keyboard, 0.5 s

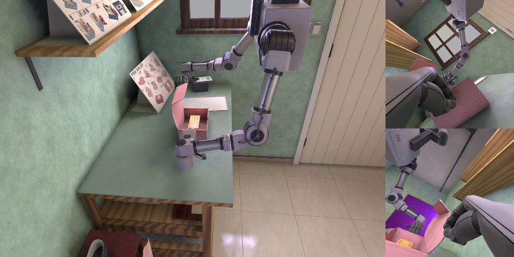R -81 695 1388, -1 41 -91, -20 -89 -40, 0, tips 15 41 124, 21 51 125, 5 49 125, -11 51 122, -29 52 109. L -26 793 1041, 7 62 78, -5 79 -61, 0, tips 15 -41 124, 21 -51 125, 5 -50 125, -11 -51 122, -29 -52 109. Base. Camera 1653, -2 58 81, 100 4 0

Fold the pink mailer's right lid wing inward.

R> d24 r3 s23 j1 L> w9
